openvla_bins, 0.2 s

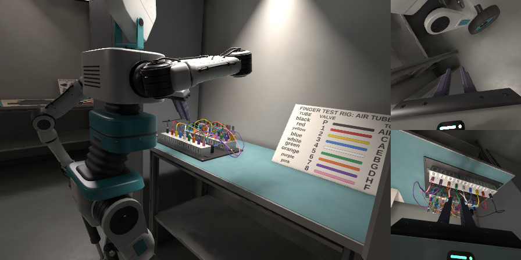R -49 -64 1102, 28 72 64, -79 -20 57, 22. L -532 401 1282, 45 82 36, -85 52 -12, 30. Base. Camera 1207, 5 -98 -21

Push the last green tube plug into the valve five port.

129 95 120 128 128 128 101 128 128 128 128 128 128 59 128 128 128
